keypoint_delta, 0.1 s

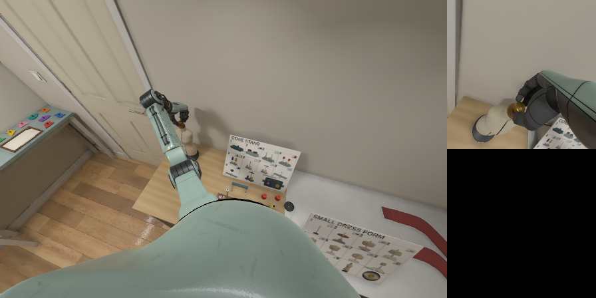R -249 628 646, 0 100 -1, 52 0 86, 26, tips 19 33 149, 31 79 150, 8 78 150, -13 51 67. Base. Head 12 54. Camera 983, 0 81 58, 100 0 0

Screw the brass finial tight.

R501501500513500491486500510t500498500i500500500m500501500r500500500 B500500500 E500500
